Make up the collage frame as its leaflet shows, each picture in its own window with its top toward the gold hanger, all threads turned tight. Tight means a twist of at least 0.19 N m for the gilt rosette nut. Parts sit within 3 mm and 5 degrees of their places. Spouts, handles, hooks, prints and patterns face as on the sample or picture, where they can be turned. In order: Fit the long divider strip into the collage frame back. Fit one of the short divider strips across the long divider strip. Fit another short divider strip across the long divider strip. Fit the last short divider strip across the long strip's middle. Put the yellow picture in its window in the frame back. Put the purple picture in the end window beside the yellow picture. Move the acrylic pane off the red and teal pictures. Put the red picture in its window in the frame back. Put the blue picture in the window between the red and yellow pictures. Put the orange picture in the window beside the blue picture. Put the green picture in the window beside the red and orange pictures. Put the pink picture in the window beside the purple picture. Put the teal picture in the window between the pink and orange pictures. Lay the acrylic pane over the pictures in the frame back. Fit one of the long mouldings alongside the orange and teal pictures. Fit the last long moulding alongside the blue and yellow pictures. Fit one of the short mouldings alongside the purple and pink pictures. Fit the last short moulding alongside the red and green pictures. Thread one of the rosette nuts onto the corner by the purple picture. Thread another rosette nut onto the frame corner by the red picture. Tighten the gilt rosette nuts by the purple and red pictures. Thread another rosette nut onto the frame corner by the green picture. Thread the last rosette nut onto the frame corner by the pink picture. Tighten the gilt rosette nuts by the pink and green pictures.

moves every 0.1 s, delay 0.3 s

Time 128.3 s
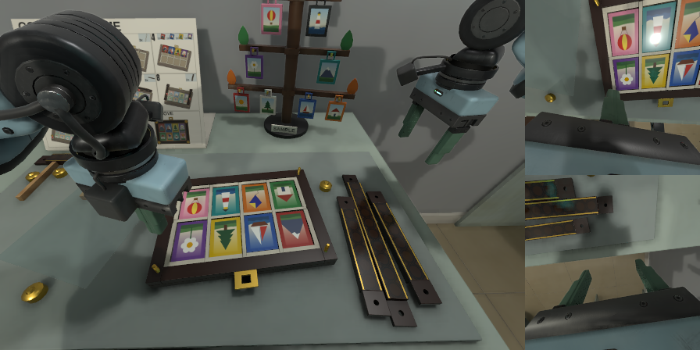C544 R579563337500600500487500599079e624531278 L462567291492600502598508480000e393519268

B502524498
B502527498
B503530498
B503533497
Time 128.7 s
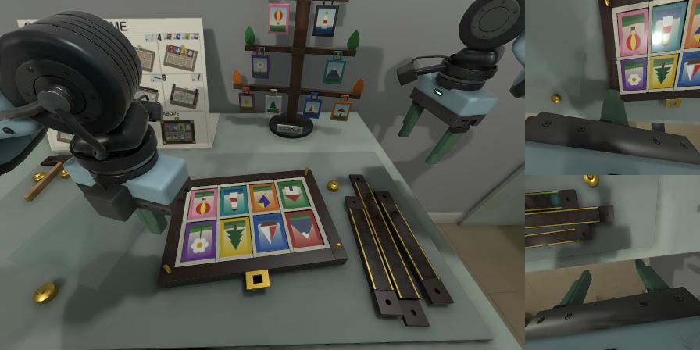C544 R579563337500600500487500599079e623531278 L462567291492600502598508480000e392519268

B503535497
B503536497
L500500500 B504537497
B504537497
